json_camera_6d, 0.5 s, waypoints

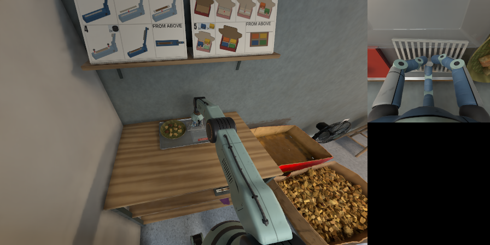R 97 15 1013, -3 59 81, -94 -30 18, 11, tips 0 -12 145, 13 7 146, -12 6 146. Base. Camera 747, 0 -72 -70
{"arm": {"position": [0.097, 0.015, 1.013], "rotation": [-0.347, 0.750, -0.563, -0.937, -0.297, 0.182], "gripper": 0.011, "thumb": [0.000, -0.012, 0.145], "index": [0.013, 0.007, 0.146], "middle": [-0.012, 0.006, 0.146]}, "base": [0.000, 0.000, 0.000]}

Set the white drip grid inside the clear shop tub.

{"arm": {"position": [0.108, -0.019, 0.939], "rotation": [-0.347, 0.747, -0.567, -0.937, -0.297, 0.183], "gripper": 0.000, "thumb": [0.000, -0.008, 0.143], "index": [0.004, 0.003, 0.142], "middle": [-0.003, 0.003, 0.142]}, "base": [0.000, 0.000, 0.000]}
